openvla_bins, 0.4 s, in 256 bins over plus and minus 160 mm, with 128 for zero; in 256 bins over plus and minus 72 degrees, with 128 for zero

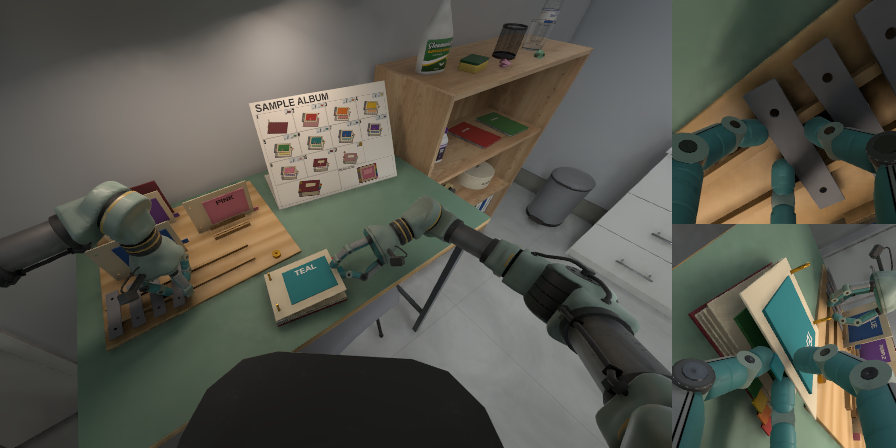R 5 98 609, -87 48 0, -48 -87 10, 17, tips 0 -17 147, 14 9 147, -14 7 147. L -353 141 599, 0 69 73, -89 33 -31, 29, tips 0 25 147, 19 -11 146, -18 -11 146. Base. Camera 558, 0 -69 -73

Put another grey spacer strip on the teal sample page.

156 112 127 128 128 128 39 128 126 128 130 129 128 126 129 128 127 120 118 128 128 128 26 128 128 127 128 128 128 128 129 128 128 128 128
